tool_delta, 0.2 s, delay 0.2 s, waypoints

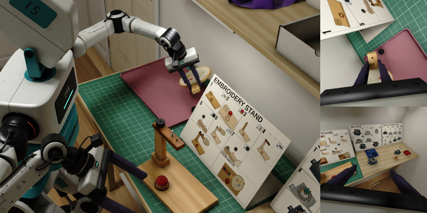R -58 930 719, 76 64 -4, -5 0 -100, 128. L 140 1133 1448, 41 91 5, -91 41 -5, 31. Base. Camera 1275, 0 65 76, 100 0 0

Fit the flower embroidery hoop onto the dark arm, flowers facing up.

R500500500 L583549399533517569490 B500500500
